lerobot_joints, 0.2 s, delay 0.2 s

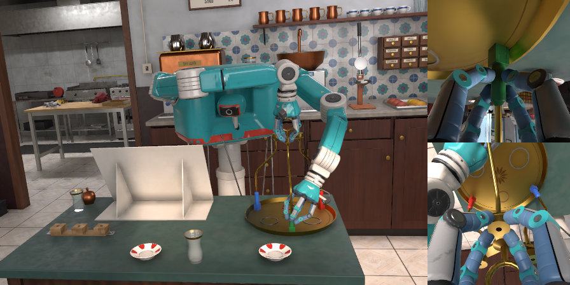R joints 94 21 -71 72 -79 92 65, 458 15 295, -12 7 -99, -99 -10 11, 19, tips 0 -16 122, 16 0 122, 0 16 123, -16 0 123. L joints 71 18 -90 52 -57 39 73, 534 -23 53, 3 -61 -79, 68 59 -43, 13, tips 0 14 123, 15 0 123, 0 -13 124, -13 0 123. Torso joints 486. Base. Camera 1558 -651 575, -91 34 -22, 36 93 -7
{"right_j1.pos": 94.2, "right_j2.pos": 20.9, "right_j3.pos": -70.9, "right_j4.pos": 71.9, "right_j5.pos": -78.9, "right_j6.pos": 91.9, "right_j7.pos": 64.7, "right_grip.pos": 15, "right_thumb_x.pos": 0.0, "right_thumb_y.pos": -16.4, "right_thumb_z.pos": 121.8, "right_index_x.pos": 16.4, "right_index_y.pos": 0.0, "right_index_z.pos": 122.2, "right_middle_x.pos": 0.0, "right_middle_y.pos": 16.1, "right_middle_z.pos": 122.9, "right_ring_x.pos": -16.1, "right_ring_y.pos": 0.0, "right_ring_z.pos": 122.6, "left_j1.pos": 71.1, "left_j2.pos": 18.1, "left_j3.pos": -89.8, "left_j4.pos": 51.8, "left_j5.pos": -57.3, "left_j6.pos": 39.4, "left_j7.pos": 72.5, "left_grip.pos": 11, "left_thumb_x.pos": 0.0, "left_thumb_y.pos": 13.7, "left_thumb_z.pos": 123.0, "left_index_x.pos": 15.0, "left_index_y.pos": 0.0, "left_index_z.pos": 123.4, "left_middle_x.pos": 0.0, "left_middle_y.pos": -13.2, "left_middle_z.pos": 124.2, "left_ring_x.pos": -13.3, "left_ring_y.pos": 0.0, "left_ring_z.pos": 122.6, "t1.pos": 485.9, "forward.pos": 0.0, "left.pos": 0.0, "turn_left.pos": 0.0}

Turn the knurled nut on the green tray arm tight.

{"right_j1.pos": 94.2, "right_j2.pos": 20.8, "right_j3.pos": -70.9, "right_j4.pos": 71.8, "right_j5.pos": -78.8, "right_j6.pos": 91.9, "right_j7.pos": 64.8, "right_grip.pos": 22, "right_thumb_x.pos": 0.0, "right_thumb_y.pos": -21.3, "right_thumb_z.pos": 121.8, "right_index_x.pos": 20.5, "right_index_y.pos": 0.0, "right_index_z.pos": 122.3, "right_middle_x.pos": 0.0, "right_middle_y.pos": 20.4, "right_middle_z.pos": 123.2, "right_ring_x.pos": -20.2, "right_ring_y.pos": 0.0, "right_ring_z.pos": 122.8, "left_j1.pos": 70.6, "left_j2.pos": 18.2, "left_j3.pos": -89.5, "left_j4.pos": 52.1, "left_j5.pos": -57.2, "left_j6.pos": 39.1, "left_j7.pos": 72.1, "left_grip.pos": 27, "left_thumb_x.pos": 0.0, "left_thumb_y.pos": 27.4, "left_thumb_z.pos": 123.1, "left_index_x.pos": 27.6, "left_index_y.pos": 0.0, "left_index_z.pos": 123.3, "left_middle_x.pos": 0.0, "left_middle_y.pos": -28.0, "left_middle_z.pos": 123.3, "left_ring_x.pos": -26.2, "left_ring_y.pos": 0.0, "left_ring_z.pos": 122.9, "t1.pos": 485.9, "forward.pos": 0.1, "left.pos": 0.0, "turn_left.pos": 0.0}
